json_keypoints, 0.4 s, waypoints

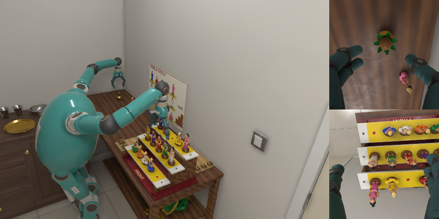R 441 -442 1205, 1 1 -100, -24 97 0, 126, tips 0 -75 145, 12 75 146, -12 74 146. L 398 723 996, 0 0 -100, 100 8 0, 69, tips 0 44 146, 12 -42 147, -12 -43 147. Base. Camera 77 -1531 1907, 30 84 -45, 95 -30 5
{"right": {"points": [439.7, -443.1, 1324.6, 458.1, -513.4, 1204.3, 423.5, -371.5, 1204.8], "thumb": [0.0, -75.2, 145.3], "index": [11.5, 74.6, 146.4], "middle": [-11.5, 74.3, 146.5]}, "left": {"points": [397.3, 722.8, 1115.8, 442.0, 727.0, 995.9, 353.2, 719.4, 995.6], "thumb": [0.0, 43.7, 145.6], "index": [11.5, -42.3, 147.0], "middle": [-11.5, -42.7, 147.0]}, "base": [0.0, 0.0, 0.000]}

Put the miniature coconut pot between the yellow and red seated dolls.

{"right": {"points": [439.4, -443.3, 1324.7, 457.9, -513.6, 1204.4, 423.2, -371.6, 1204.9], "thumb": [0.0, -75.9, 144.8], "index": [11.5, 74.5, 146.5], "middle": [-11.5, 74.2, 146.5]}, "left": {"points": [401.9, 723.2, 997.0, 447.0, 727.0, 877.1, 357.2, 720.2, 876.9], "thumb": [0.0, 44.5, 145.4], "index": [11.5, -42.7, 147.0]}}
